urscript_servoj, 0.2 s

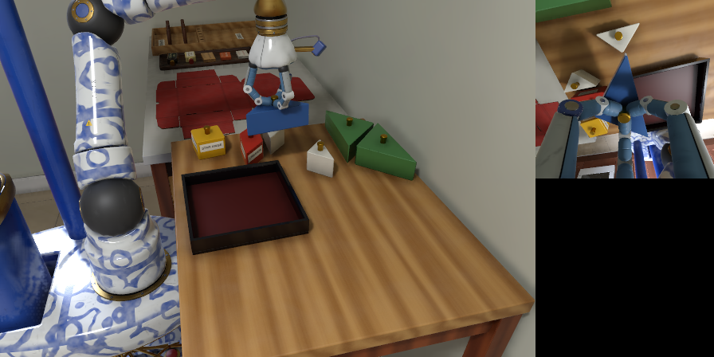R joints -94 35 -110 95 33 96 118, 396 123 1026, 2 0 -100, -68 -73 -1, 7, tips 0 -13 132, 10 6 132, -9 6 132. Torso joints 364. Base. Camera 208 -649 1384, 18 81 -56, 97 -23 -2
servoj([-1.6467, 0.6154, -1.9195, 1.6583, 0.5824, 1.6784, 2.0613])
rq_move(242)
set_thumb([0.000, -0.013, 0.132])
set_index([0.010, 0.006, 0.132])
set_middle([-0.009, 0.006, 0.132])
set_torso([0.364])
set_base([0.000, 0.000, 0.0000])

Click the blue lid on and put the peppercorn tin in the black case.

servoj([-1.6175, 0.7192, -1.9929, 1.7372, 0.6507, 1.6995, 2.2915])
rq_move(243)
set_thumb([0.000, 0.004, 0.118])
set_index([-0.013, -0.007, 0.109])
set_middle([0.014, -0.007, 0.109])
set_base([0.000, 0.000, 0.0001])
